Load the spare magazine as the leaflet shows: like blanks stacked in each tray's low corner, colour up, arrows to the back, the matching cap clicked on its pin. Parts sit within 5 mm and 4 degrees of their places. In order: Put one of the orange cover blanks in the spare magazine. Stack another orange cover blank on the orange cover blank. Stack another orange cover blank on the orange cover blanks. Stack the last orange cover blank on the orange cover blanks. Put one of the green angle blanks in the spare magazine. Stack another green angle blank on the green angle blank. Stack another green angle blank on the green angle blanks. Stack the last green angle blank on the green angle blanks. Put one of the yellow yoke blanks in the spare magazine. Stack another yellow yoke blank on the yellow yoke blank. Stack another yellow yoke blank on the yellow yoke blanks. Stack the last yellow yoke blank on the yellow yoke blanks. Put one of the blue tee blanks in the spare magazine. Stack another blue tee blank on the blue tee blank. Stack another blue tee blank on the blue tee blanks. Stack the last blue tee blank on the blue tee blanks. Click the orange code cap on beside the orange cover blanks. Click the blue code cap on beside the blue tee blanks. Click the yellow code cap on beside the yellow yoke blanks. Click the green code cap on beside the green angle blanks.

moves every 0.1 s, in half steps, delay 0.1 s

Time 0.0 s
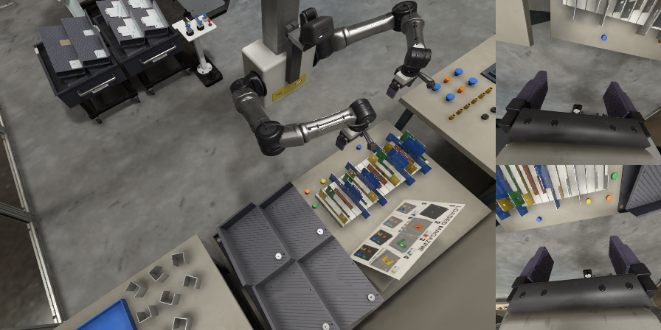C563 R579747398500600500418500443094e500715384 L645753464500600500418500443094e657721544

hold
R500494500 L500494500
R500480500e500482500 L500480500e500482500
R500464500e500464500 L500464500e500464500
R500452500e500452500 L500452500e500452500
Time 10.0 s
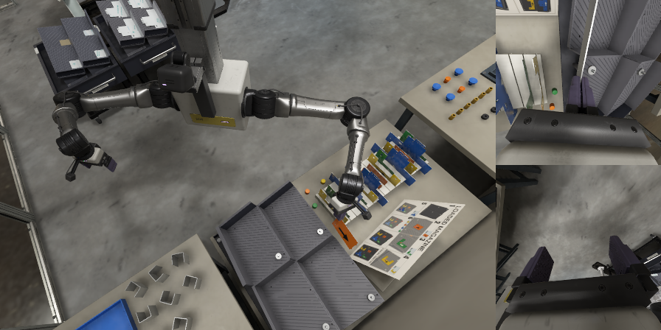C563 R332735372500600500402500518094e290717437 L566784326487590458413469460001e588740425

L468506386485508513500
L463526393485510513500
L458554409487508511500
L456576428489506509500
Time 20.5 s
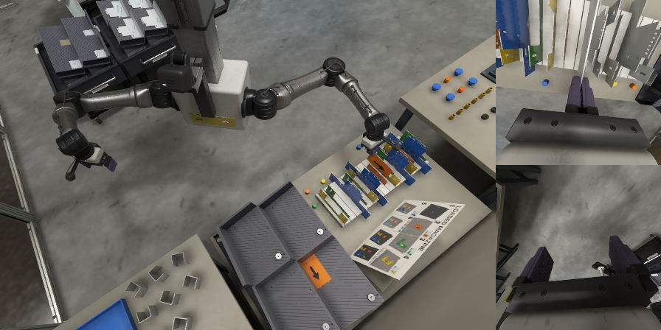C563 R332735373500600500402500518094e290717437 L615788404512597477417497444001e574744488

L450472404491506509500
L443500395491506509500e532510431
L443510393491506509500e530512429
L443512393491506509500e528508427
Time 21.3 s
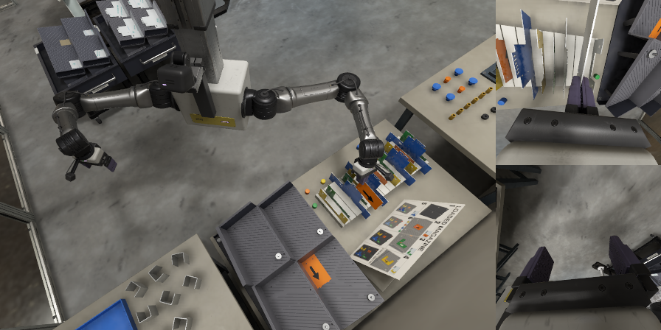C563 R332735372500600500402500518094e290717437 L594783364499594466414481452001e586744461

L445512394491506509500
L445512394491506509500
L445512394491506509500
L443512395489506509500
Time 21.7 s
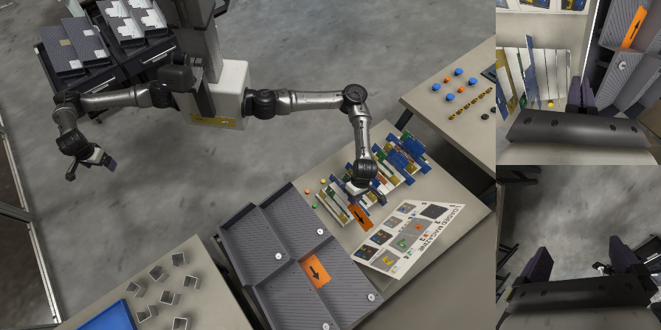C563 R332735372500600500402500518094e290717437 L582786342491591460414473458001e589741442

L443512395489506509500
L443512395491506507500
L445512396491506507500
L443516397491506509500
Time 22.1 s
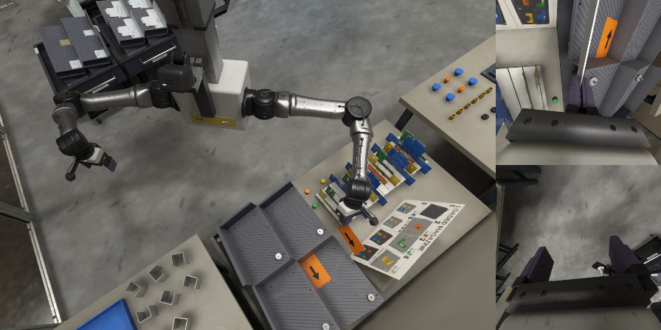C563 R332735373500600500402500518094e290717437 L569789318483587455414465464001e586736416

L443522399489506509500
Re500502500 L442534405489506509500e463490403
L440550415489506509500
L444566431489506509500
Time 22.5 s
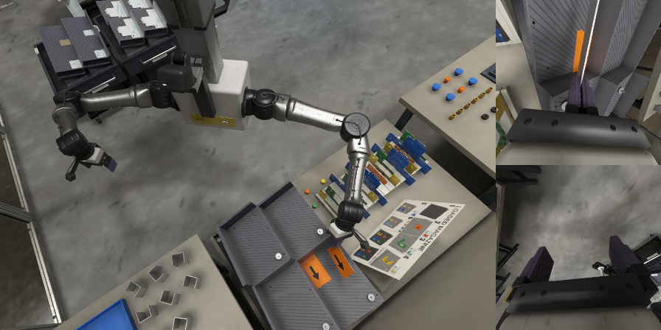C563 R332735372500600500402500518094e290717437 L558794300476584451415458470001e581734401

L447582448491506509500
L459574467493504507500
L472556480494504505500
L489530491
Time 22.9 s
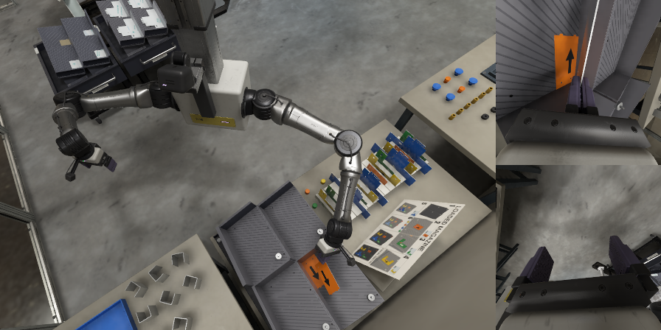C563 R331735372500600500402500518094e290717437 L547808288469579447416451476001e573738387

hold
L502500500
hold
L500502500498500500500
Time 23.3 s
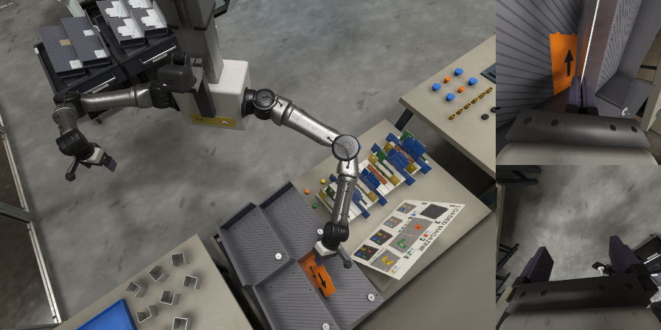C563 R332735372500600500402500518094e290717437 L546812287468578446416450477001e572741385

L498516500
L496532500498500498500
L494540501
L494538501498498498540
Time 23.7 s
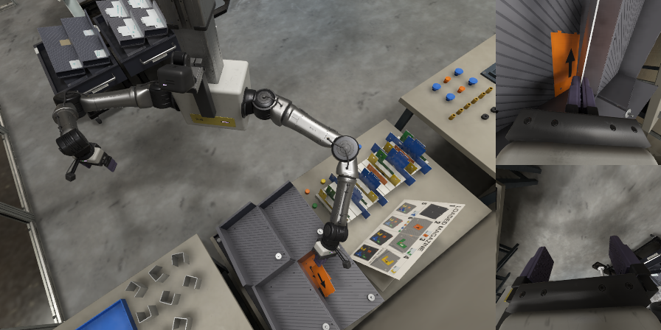C563 R332735372500600500402500518094e290717437 L545815287468578446416450478001e571742384

L498524498498498500540
L500510500500500500540
L502500500500500500539
hold
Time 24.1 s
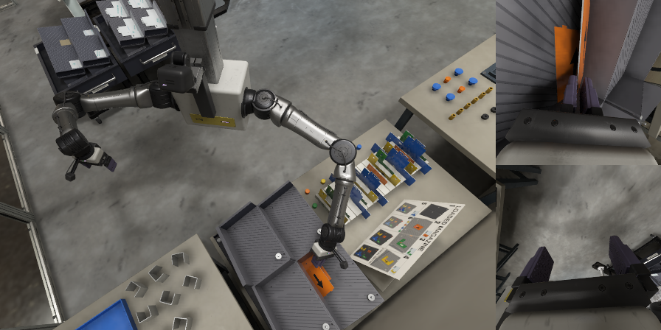C563 R332735373500600500402500518094e290717437 L544821287469577445416450477014e570745383

hold
hold
hold
hold
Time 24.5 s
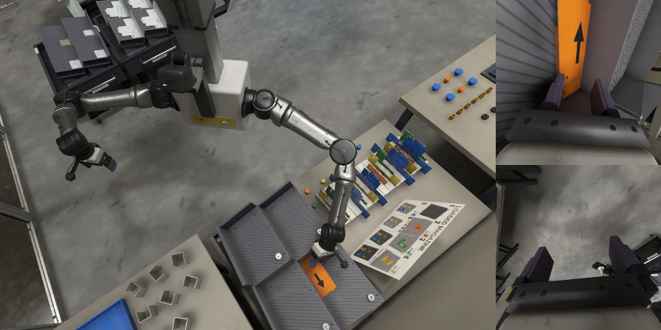C563 R332735372500600500402500518094e290717437 L545820287469577445416450477044e570745383

hold
hold
L499494484504500502500
L499488464510502505500
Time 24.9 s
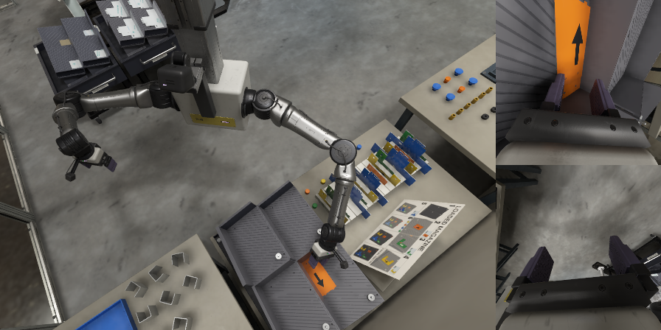C563 R332735372500600500402500518094e290717437 L545820287469577445416450477044e570745382

L501490442517502509500
L506498429521502512500e426530428
L507510441517500511500
L507518463509500507500
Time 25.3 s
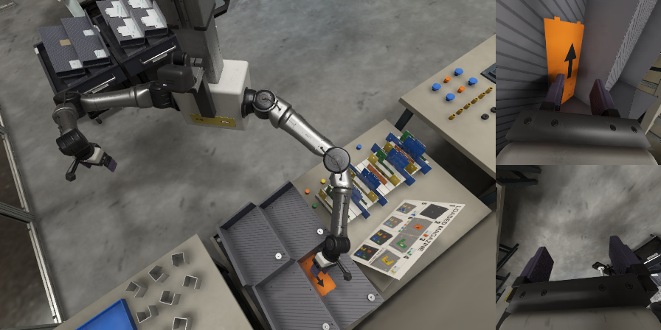C563 R332735372500600500402500518094e290717437 L546819275463581455420448472044e557750370

L502522498504500502500
L492516521
L483512534
L479512538
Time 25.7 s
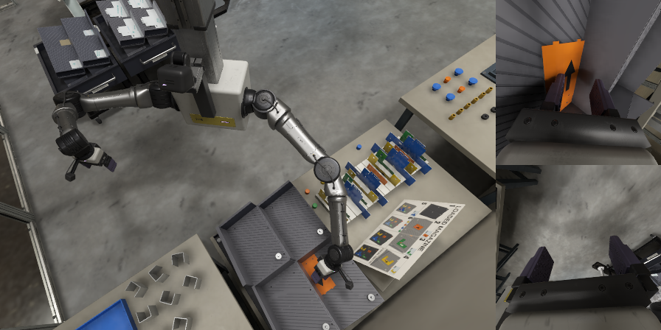C563 R332735372500600500402500518094e290717437 L545822274461582457421447471044e555752369

L479514538
L481510534500500500473
L486490523502500500500
L495466516
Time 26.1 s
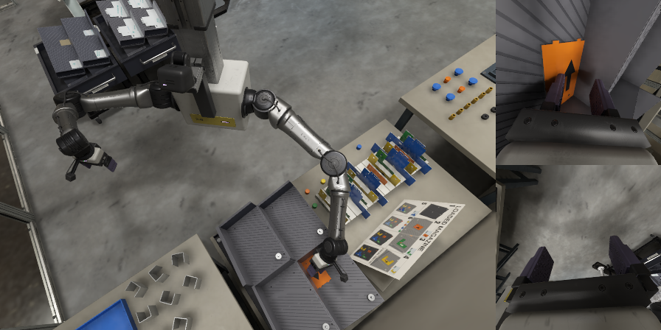C563 R332735372500600500402500518094e290717437 L542823280462582457420447471044e562750374

L520434518502500500500e530454525
L545418530504498498500
L562416545506498495500
L567428558508498495500
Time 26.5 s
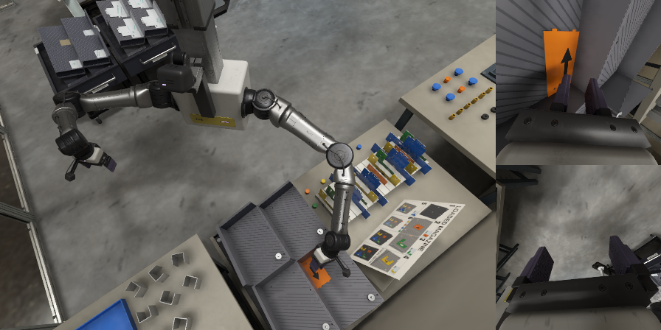C563 R331735372500600500402500518094e290717437 L545812285463583458420448469023e568742379

L568448570509498493500
L569466580509498493500
L572480588511498493500
L574486592511496493500
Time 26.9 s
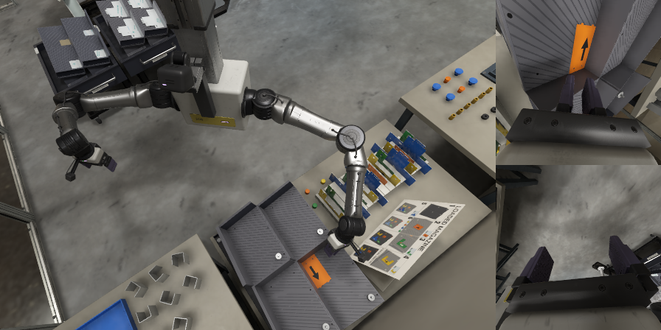C563 R332735372500600500402500518094e290717437 L558801299467587462418454465017e578736394

L572492592511496491500
L572492592511496491500
L570492592511498491500
L572492592511496493500
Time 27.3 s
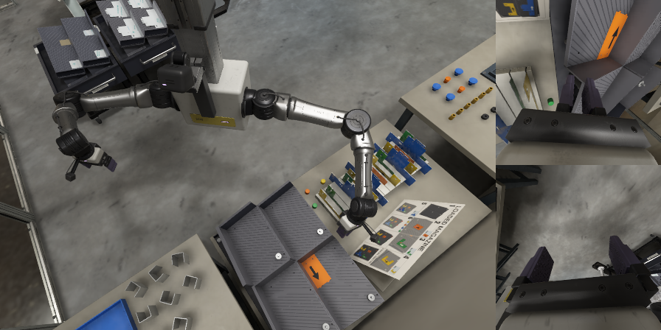C563 R332735372500600500402500518094e290717437 L575798320474591469417463459017e586736415

L572492592511496493500e513512577
L572492592511496493500e511518579
L572492592511498491500
L572492592511498491500
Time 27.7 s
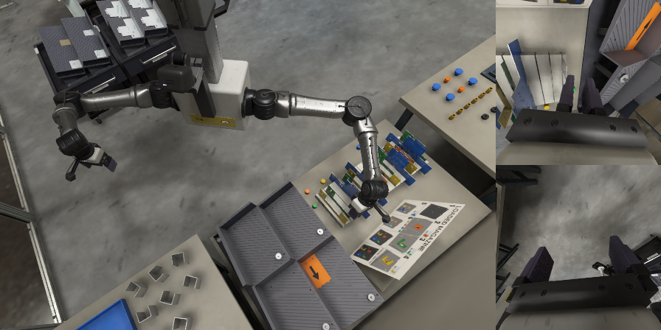C563 R332735372500600500402500518094e290717437 L588797336479594475416469455017e588738428

L572492592511496491500
L572492592511496491500
L572492592511496491500
L572490592511496493500e495502559
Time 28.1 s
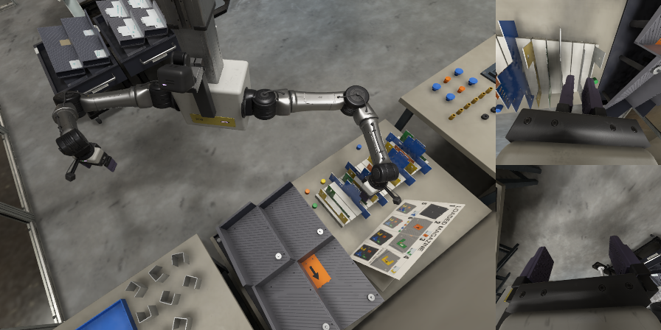C563 R332735372500600500402500518094e290717437 L604795358486597482416479451017e589739445

L572492592511496493500e495502553
L572496592511496491500e494504547
L570508590511496491500
L568522588511498491500
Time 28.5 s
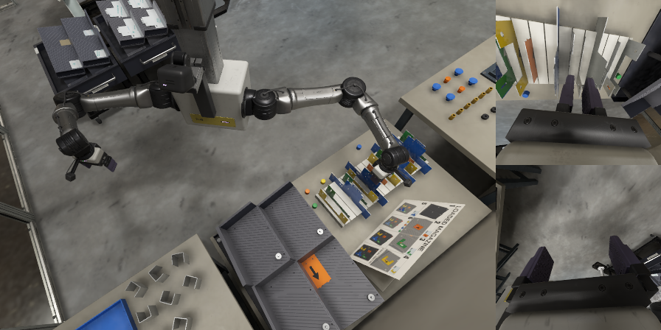C563 R332735372500600500402500518094e290717437 L618793375491599489416487447017e588740454

L563548581511498493500
L554568568509498493500
L538588549506498495500
L525596532504498496500e501526490
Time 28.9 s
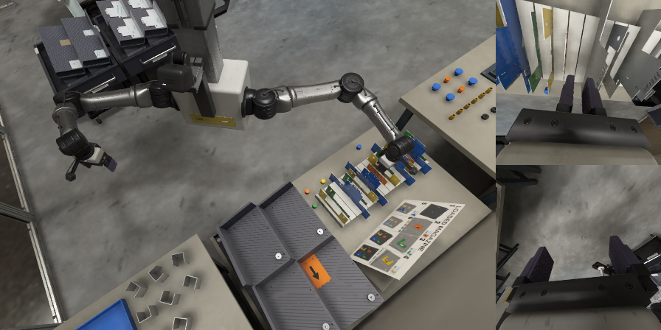C563 R332735373500600500402500518094e290717437 L630802391496600496417495445017e587740459

L512586517
L505564506
L502534502
hold
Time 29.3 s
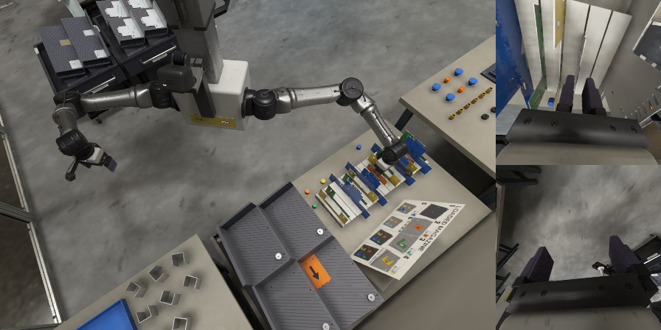C563 R332735372500600500402500518094e290717437 L634820396498600498417497444017e587744456

hold
L500500500
L500502500
L498516498
L498532498502500500500
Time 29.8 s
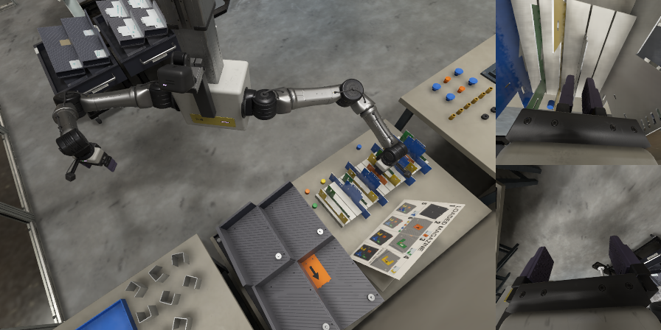C563 R332735372500600500402500518094e290717437 L634821396498600498417497444017e587745456

L498542498
L498542498502500500483
L500528500500498500500
L500512500
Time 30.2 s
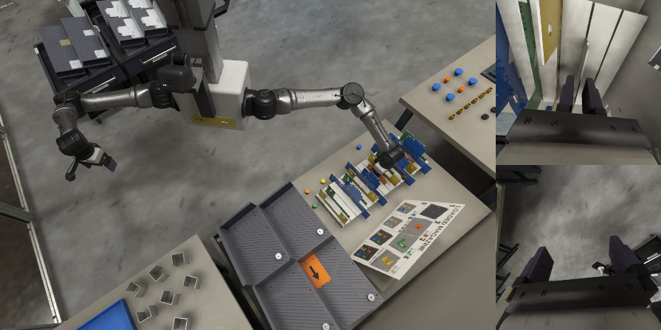C563 R332735372500600500402500518094e290717437 L633829395498600499417498444017e587746452

L500504500
hold
hold
hold
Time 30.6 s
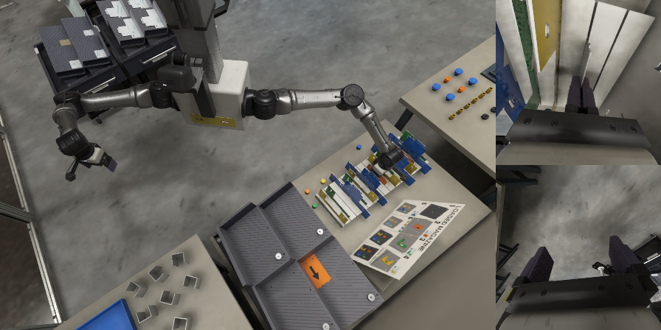C563 R332735372500600500402500518094e290717437 L633830395498600499417498444001e587747452

hold
hold
L500476500
L500452500
L502430500
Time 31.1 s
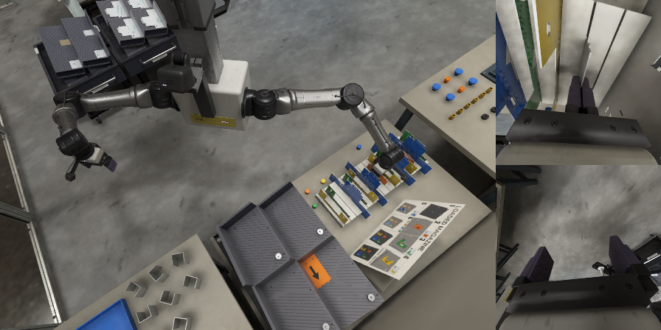C563 R332735372500600500402500518094e290717437 L633827395498600499417498444001e587746452

L502420500e496482528
L502404500e496480528
L500392500500500502500e494476529
L495388494
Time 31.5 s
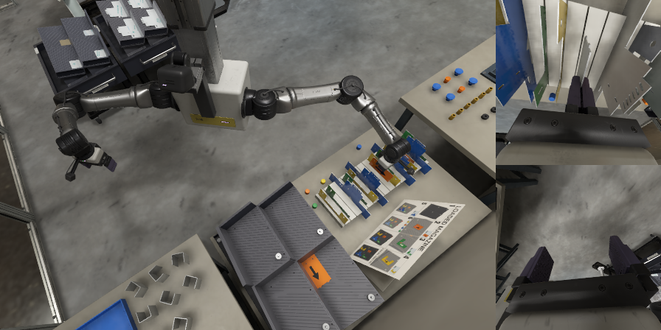C563 R332735372500600500402500518094e290717437 L634810395498600499417498444001e587742458

L488392483498502502500
L470408458496502504500
L454428436493502507500
L439456417491502509500
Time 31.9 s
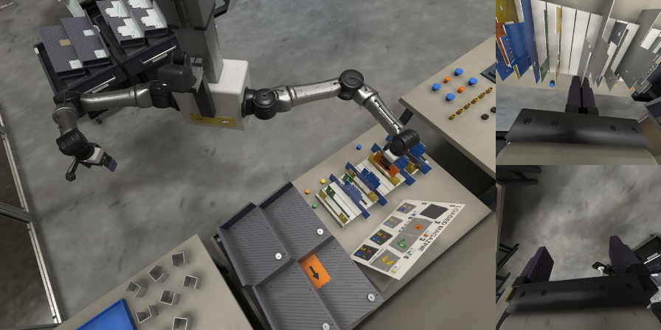C563 R332735373500600500402500518094e290717437 L628788388496600496417494445001e587736459

L434480409489504509500e507506463
L430494406489504509500e508510453
L432498408491504509500e506512451
L432496406489504509500
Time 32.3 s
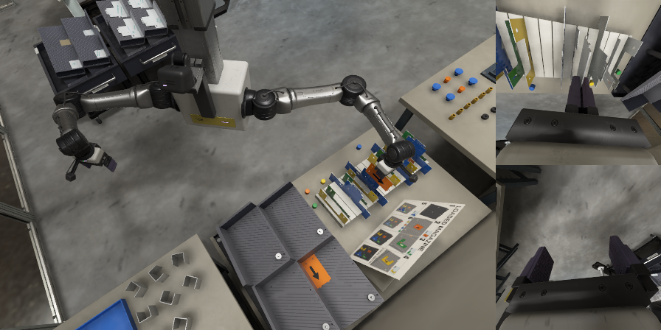C563 R332735373500600500402500518094e290717437 L614785370490599489416485448001e588737450

L429498404489504509500
L430498406489504509500
L430498408489504509500
L432498408489502509500
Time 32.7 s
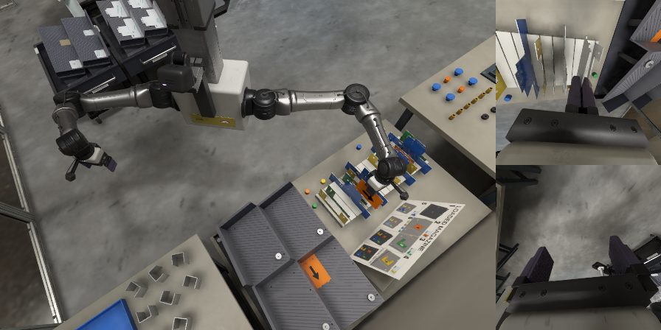C563 R332735372500600500402500518094e290717437 L602785352484597483416477451001e589737441

L432498406489502509500
L432496406489504509500
L432496406489504509500
L432496408489504509500
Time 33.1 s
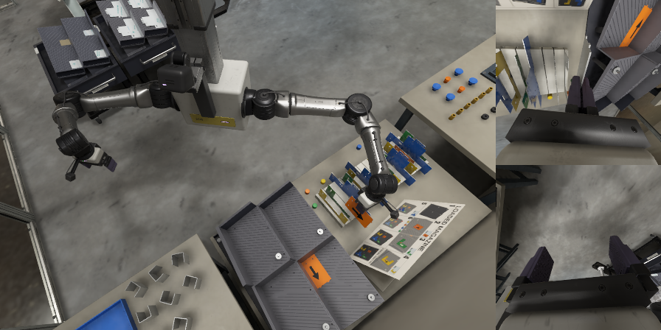C563 R332735372500600500402500518094e290717437 L586784331477594475417467455001e588735423

L432498408489504509500
L432498408489504507500
L430496406489502507500
L430500408489502509500
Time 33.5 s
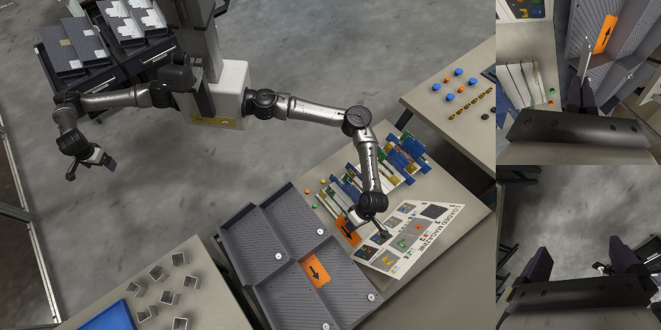C563 R332735372500600500402500518094e290717437 L574784314471591470417460460001e585735411

Re500502500 L430506410489504509500e467494421
L432522414489504509500
L435538419489504507500
L440564435491502507500
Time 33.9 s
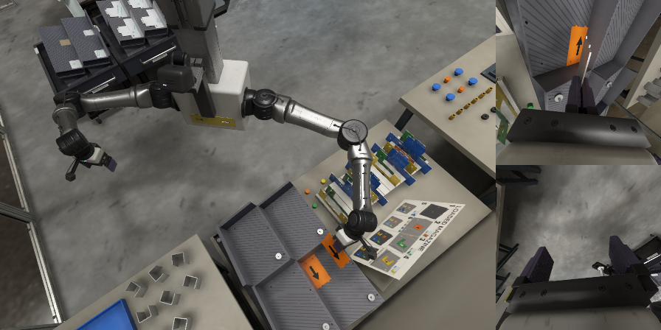C563 R332735372500600500402500518094e290718437 L559787295465586464419452465001e578734395

L443578447491502507500
L452590458491502507500
L459590465493502507500
L468576475494502505500
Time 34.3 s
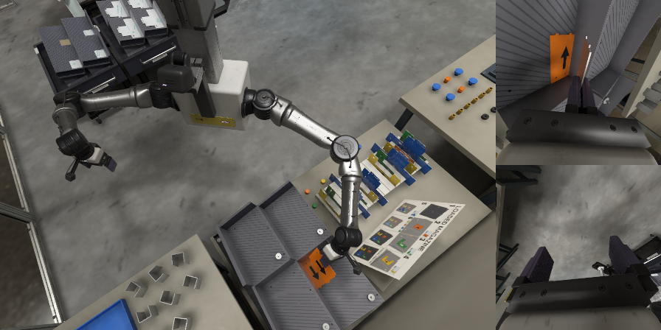C563 R332735372500600500402500518094e290717437 L548803285460582459421446470001e571740383

L476554482
L489530491496500500500
hold
hold
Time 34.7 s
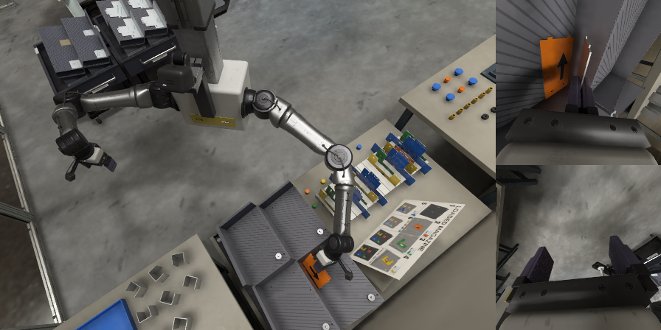C563 R331735372500600500402500518094e290717437 L544813281458580457422444472001e565747378

hold
L500514502
L498532502e491508491
L498542504e489512489
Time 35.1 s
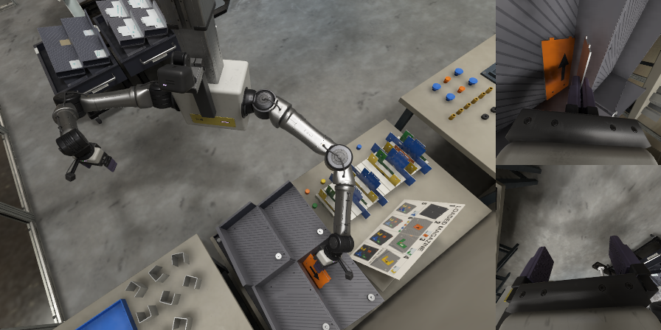C563 R332735372500600500402500518094e290717437 L544816282458580457422444471001e565748377

L498536502500500500540e491516493
L500524502500500500540
L500508500500500500540
L500498498500500500540
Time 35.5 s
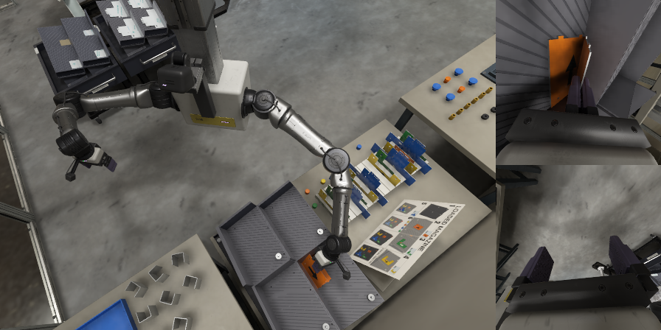C563 R332735373500600500402500518094e290718437 L544821282458580457422444472001e564751376

L500498498500500500540
L500500500500500500535
hold
hold
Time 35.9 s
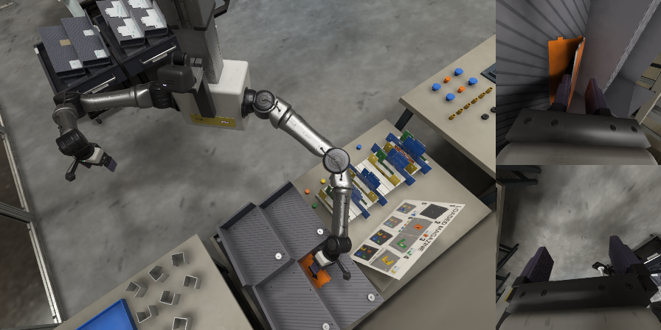C563 R332735372500600500402500518094e290718437 L544821282458580457422444471032e564751376

hold
hold
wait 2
L517490511
L538478523500500500473
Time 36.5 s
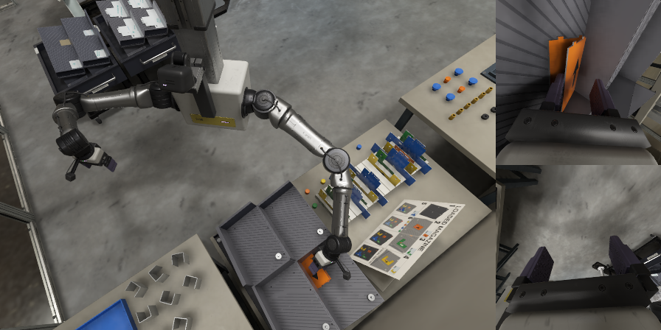C563 R331735372500600500402500518094e290718437 L544820282458580457422444472044e564750377

L559456535
L564436541502500498500
L564422543502498496500
L562420543503498494500
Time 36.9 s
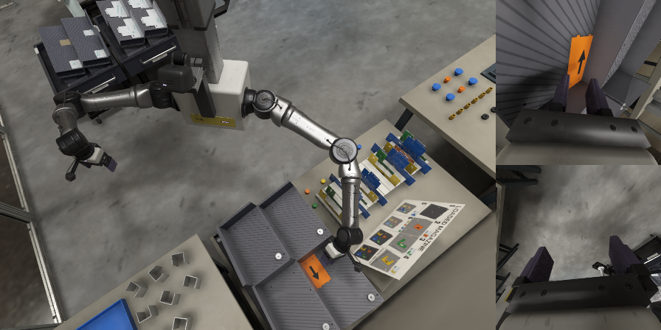C563 R332735372500600500402500518094e290718437 L557809290460581458421446471021e573744387

L563430557503496494500
L566446571503496494500
L568468584505496492500
L566484591505496492500
